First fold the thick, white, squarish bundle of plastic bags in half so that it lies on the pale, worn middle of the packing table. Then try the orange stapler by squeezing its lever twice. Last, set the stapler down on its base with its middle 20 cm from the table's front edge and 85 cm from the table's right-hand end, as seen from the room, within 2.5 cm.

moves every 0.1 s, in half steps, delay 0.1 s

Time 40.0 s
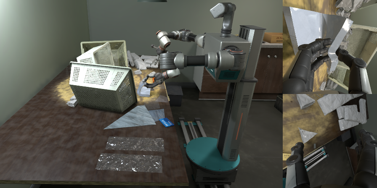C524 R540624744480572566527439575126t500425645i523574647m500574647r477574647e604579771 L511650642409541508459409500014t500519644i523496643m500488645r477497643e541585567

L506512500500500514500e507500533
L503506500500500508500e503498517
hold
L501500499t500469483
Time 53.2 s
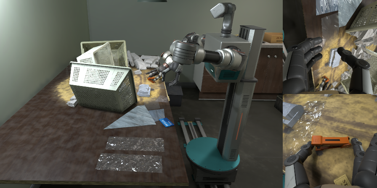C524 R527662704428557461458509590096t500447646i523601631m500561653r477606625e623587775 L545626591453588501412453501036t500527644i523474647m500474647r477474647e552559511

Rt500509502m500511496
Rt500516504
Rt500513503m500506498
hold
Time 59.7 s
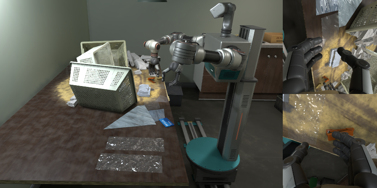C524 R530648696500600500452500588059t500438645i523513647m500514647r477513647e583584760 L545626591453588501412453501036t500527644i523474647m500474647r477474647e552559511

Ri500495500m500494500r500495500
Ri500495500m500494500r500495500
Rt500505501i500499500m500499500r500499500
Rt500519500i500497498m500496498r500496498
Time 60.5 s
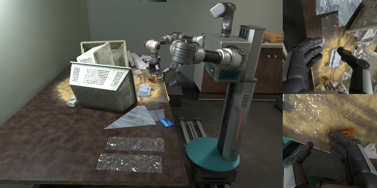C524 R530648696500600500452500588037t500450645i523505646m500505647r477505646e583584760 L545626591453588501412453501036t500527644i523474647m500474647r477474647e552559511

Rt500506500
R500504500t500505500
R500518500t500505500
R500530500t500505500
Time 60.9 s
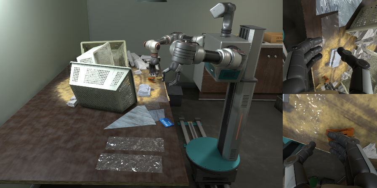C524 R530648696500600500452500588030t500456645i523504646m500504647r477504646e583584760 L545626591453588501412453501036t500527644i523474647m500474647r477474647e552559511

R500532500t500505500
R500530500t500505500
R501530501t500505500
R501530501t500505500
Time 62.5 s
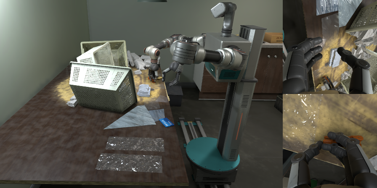C524 R529661697500600499452500588000t500475645i523504646m500489634r477504646e582588759 L545626591453588501412453501036t500527644i523474647m500474647r477474647e551559511

R503550500t500531484i500484492m500504506r500484492
R503550500i500489494r500489494
R503554500t500528486
Ri500498499r500498499
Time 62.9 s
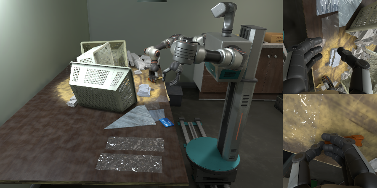C524 R529662696499600499452501588000t500481643i523490639m500492631r477490639e582589759 L546626591452588501412452501036t500527644i523474647m500474647r477474647e551559511

R494506503499500499500
Rm500502511
R494520503m500501509
Rm500501508
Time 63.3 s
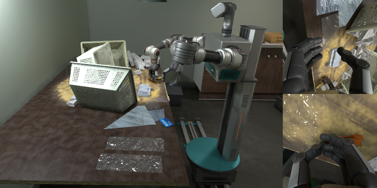C524 R529661696500600497452503588000t500482643i523488638m500492632r477488638e583589759 L545626591453588501412453501036t500527644i523474647m500474647r477474647e551559511

hold
hold
R497512503503500500500
R497500503
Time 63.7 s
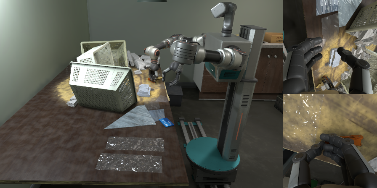C524 R529661696500600497452502588000t500481643i523488638m500492632r477488638e583589759 L545626591453588501412453501036t500527644i523474647m500474647r477474647e552559511

R499492501506500500500t500527486m500500507
R497484503m500498505
R499482504t500524487i500499500m500495501r500499500
R500480503503500500500t500520489i500502501m500492499r500502501
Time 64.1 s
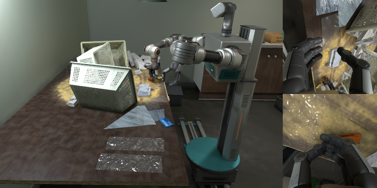C524 R529657696500600500452500588000t500488641i523488638m500497640r477488638e582587759 L545626591453588501412453501036t500527644i523474647m500474647r477474647e552559511

R501484501t500492504i500516508m500508505r500516508
R501494499t500497504m500504504
Ri500513506r500513506
Rt500502501
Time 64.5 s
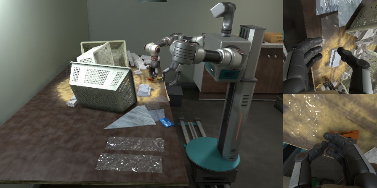C524 R529654696500600501452499588000t500485644i523498644m500503645r477498644e582586759 L545626591453588501412453501036t500527644i523474647m500474647r477474647e552559511

Rt500504500m500501501
Rt500505500 L500502500
R500500500t500505500 L500500500
R501494499t500505500
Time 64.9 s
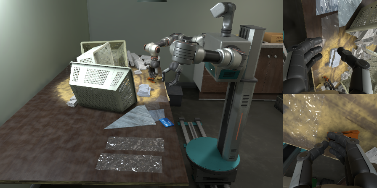C524 R529654696500600501452499588000t500488645i523504646m500504646r477504646e582586759 L545626591453588501412453501036t500527644i523474647m500474647r477474647e552559511

R504484499497500500500t500505500
R504486499t500505498i500498499m500497499r500498499
Rt500505497m500496498
Rt500503498i500499500m500497499r500499500
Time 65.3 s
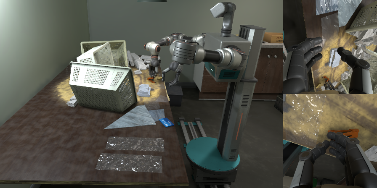C524 R530652696500600500452500588000t500491645i523503646m500506647r477503646e583585760 L545626591453588501412453501036t500527644i523474647m500474647r477474647e552559511

hold
hold
R499504499
R499508499
R499514501
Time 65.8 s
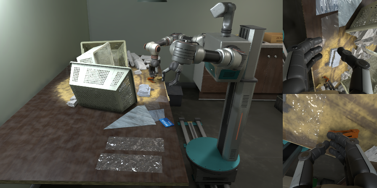C524 R530652696500600500452500588000t500491645i523503646m500506647r477503646e583585759 L545626591453588501412453501036t500527644i523474647m500474647r477474647e552559511

R499518501
R500522500
R500528500
R500532500m500497499
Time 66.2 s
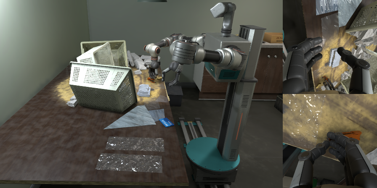C524 R530656696500600500452500588000t500491645i523503646m500505647r477503646e582587759 L545626591453588501412453501036t500527644i523474647m500474647r477474647e552559511

R501536499
R501540499m500499501
R501542499t500503499
R501540499t500506498i500497499m500497502r500497499
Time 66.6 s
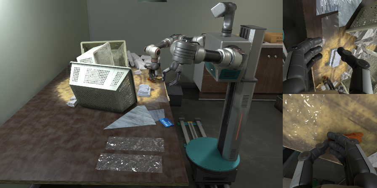C524 R530659696499600500452499588000t500490645i523503646m500503643r477503646e582588759 L545626591453588501412453501036t500527644i523474647m500474647r477474647e551559512

R501540499
R501540499
Ri500499500
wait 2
R501546499
R501550499
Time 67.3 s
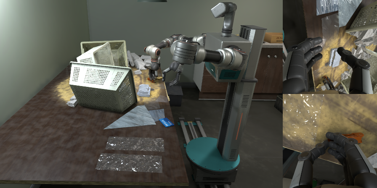C524 R530659696499600500452499588000t500490645i523500646m500503643r477500645e582589759 L545626591453588501412453501036t500527644i523474647m500474647r477474647e551559512

R501552499
R494506503499500499500
hold
R494520500500500500500
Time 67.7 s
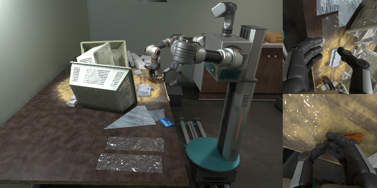C524 R529658696499600500452500588000t500490645i523500646m500503643r477500645e583588759 L545626591453588501412453501036t500527644i523474647m500474647r477474647e551559511

hold
hold
hold
hold
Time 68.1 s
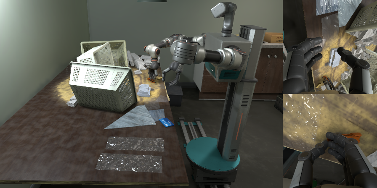C524 R529658696499600500452499588000t500489646i523500646m500502644r477500645e582588759 L545626591453588501412453501036t500527644i523474647m500474647r477474647e552559511

hold
hold
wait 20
R501502501
R501486501
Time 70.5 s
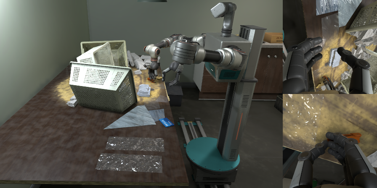C524 R529657696499600500452499588000t500489646i523500646m500501644r477500645e582588759 L545626591453588501412453501036t500527644i523474647m500474647r477474647e552559511

R500478500
R500470500t500508497i500501500r500501500
R500478500t500509497m500497499
Rt500509496i500500499r500500499
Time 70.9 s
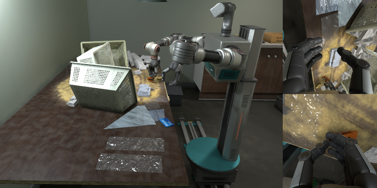C524 R529652696499600500452499588000t500490645i523500646m500504647r477500645e583586759 L545626591453588501412453501036t500527644i523474647m500474647r477474647e552559511

Rt500509496i500499499m500496498
Rt500509495m500495497r500499499
Rt500510495i500499500m500494498r500499500 L500502500
Rt500508496m500495498
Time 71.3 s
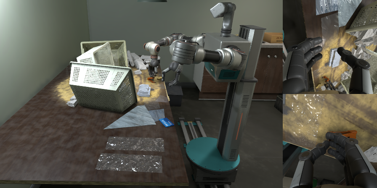C524 R529652696499600500452500588000t500492645i523500645m500505646r477500644e583586759 L545626591453588501412453501036t500527644i523474647m500474647r477474647e552559511

R501494499t500502499i500503501m500498500r500503502
R503486500i500503501
R501486501
R500492500r500501500
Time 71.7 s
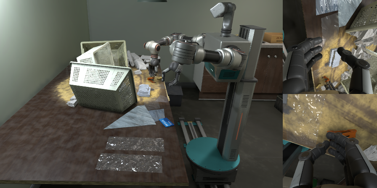C524 R529650696499600500452499588000t500491645i523502646m500506647r477502646e583585760 L545626591453588501412453501036t500527644i523474647m500474647r477474647e552559511

hold
hold
hold
R500500500501508501500t500500499i500503501m500500499r500503501
R500500500503516503500t500490501i500514502m500511501r500514502
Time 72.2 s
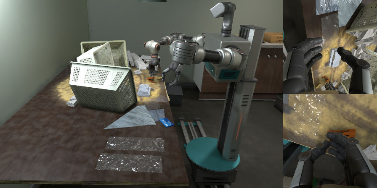C524 R529649696499600500452500588000t500491645i523502646m500506647r477502646e583585760 L545626591453588501412453501036t500527644i523474647m500474647r477474647e552559511

R500500500506528506500t500479500i500525501m500520500r500525501
R500502503507538507500t500476500i500521500m500524500r500521500
R500502503507546507500i500519499m500518499r500519499
R500500503507554510500t500490499
